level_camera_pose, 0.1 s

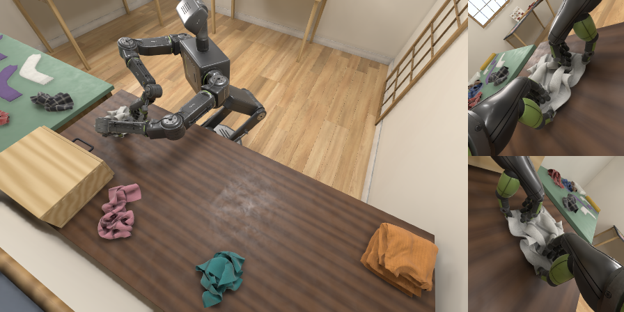R -480 870 829, -8 100 1, -99 -8 7, 27, tips 16 27 123, 21 69 124, 4 70 125, -13 67 122, -27 70 110. L -558 870 716, -4 100 8, 44 9 -89, 21, tips 16 -30 122, 21 -66 124, 4 -67 124, -13 -64 122, -28 -66 109. Base. Camera 886, 4 83 56, 100 -5 0
R380717457492600501401492507027t500500500i500500500m500500500r500500500l500500500 L361718429496600508544509411021t500500500i500500500m500500500r500500500l500500500 B500500500

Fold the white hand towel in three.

R380718457491600501401491507030t500496501i500500501r500498500l500497500 L361718429496600508544509411025t500505502i500499501r500501500l500502500
